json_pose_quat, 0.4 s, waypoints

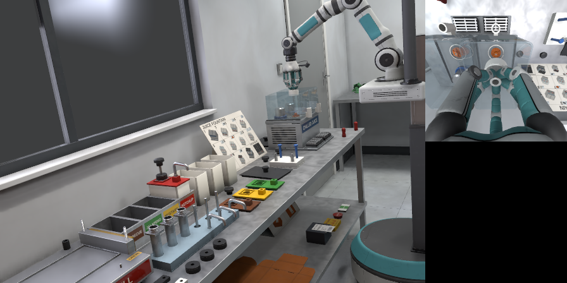R 586 -9 364, 0 0 -100, 81 58 0, 14, tips 0 -14 146, 13 -4 146, 8 13 146, -10 13 146, -15 -5 147. Base. Camera -328 2183 616, 56 -80 -21, -83 -54 -14
{"arm": {"position": [0.586, -0.009, 0.364], "rotation": [0.001, -0.458, -0.889, -0.002], "gripper": 0.014, "thumb": [0.000, -0.014, 0.146], "index": [0.013, -0.004, 0.146], "middle": [0.008, 0.013, 0.146], "ring": [-0.010, 0.013, 0.146], "little": [-0.015, -0.005, 0.147]}, "base": [0.000, 0.000, 0.000]}

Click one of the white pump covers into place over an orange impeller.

{"arm": {"position": [0.586, -0.009, 0.282], "rotation": [0.001, -0.458, -0.889, -0.001], "gripper": 0.016, "thumb": [-0.001, 0.011, 0.128], "index": [-0.016, 0.008, 0.122], "middle": [-0.009, -0.016, 0.121], "ring": [0.007, -0.018, 0.118], "little": [0.019, 0.006, 0.119]}}
